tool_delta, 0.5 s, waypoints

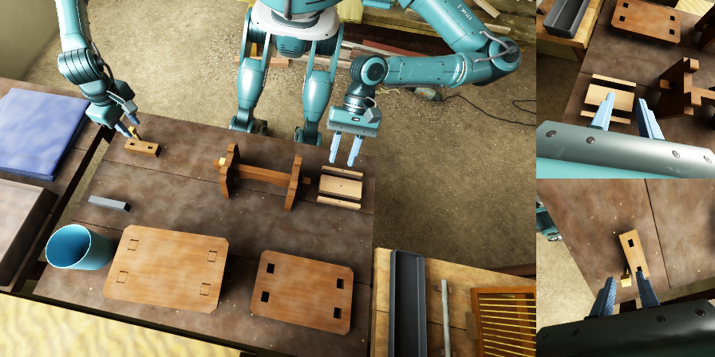R -358 627 423, 4 100 -1, -31 0 -95, 33. L 200 587 311, -12 77 -63, -98 1 20, 35. Base. Camera 1397, 3 92 40, 100 -3 0

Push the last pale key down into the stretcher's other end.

R499499515500502499499 L500500500
